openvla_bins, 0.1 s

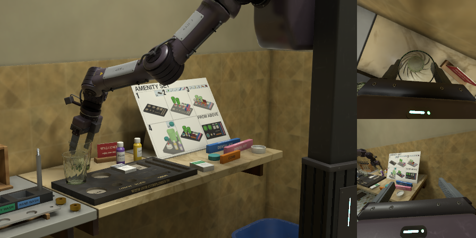R 590 -117 1988, -95 1 30, 30 -14 94, 110. L -336 99 1710, -31 90 32, 43 -17 89, 75. Base. Camera 1290, 0 -98 -18

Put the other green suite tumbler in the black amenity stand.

128 128 128 128 128 128 255 131 124 123 128 126 127 152 128 128 128
